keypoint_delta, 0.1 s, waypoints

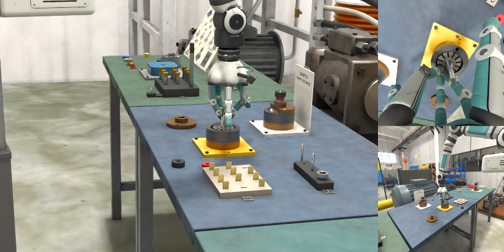R 109 454 1623, 0 100 0, -95 0 32, 3, tips 0 -8 146, 107 -34 135, 6 7 148, -7 7 148, -102 -33 138. Base. Camera 542, 1 29 96, 100 -2 0

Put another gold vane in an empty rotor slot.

R499509500497501502505501499t500503499i500499500m496497497r504497497l500500500 B501500500
